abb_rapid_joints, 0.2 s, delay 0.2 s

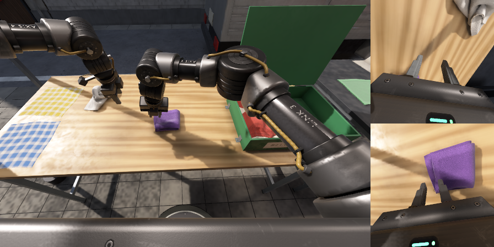R joints 93 -15 -98 66 -72 -8 167, 558 142 887, 26 16 -95, 9 -99 -15, 30. L joints 112 32 -121 91 -67 3 65, 624 313 941, 25 9 -96, 96 11 26, 48. Torso joints 686. Base. Head 0 52. Camera 125 0 1375, 61 0 -79, 0 -100 0
T_ROB_R: MoveAbsJ [92.7,-15.4,-97.5,65.6,-71.8,-7.6,167.1], vmax, fine, tool0;
T_ROB_R: g_MoveTo 29.5;
T_ROB_L: MoveAbsJ [111.9,32.2,-121.5,91.5,-66.9,2.8,64.9], vmax, fine, tool0;
T_ROB_L: g_MoveTo 48.3;
Set_torso [685.7];
Set_base [0.0,0.0,0.0];
Set_head [0.0,52.0];

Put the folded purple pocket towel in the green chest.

T_ROB_R: MoveAbsJ [92.7,-14.4,-97.4,65.7,-72.2,-6.7,166.2], vmax, fine, tool0;
T_ROB_R: g_MoveTo 32.5;
T_ROB_L: MoveAbsJ [111.9,32.2,-121.5,91.4,-66.9,2.8,64.9], vmax, fine, tool0;
Set_base [-0.1,0.0,0.0];
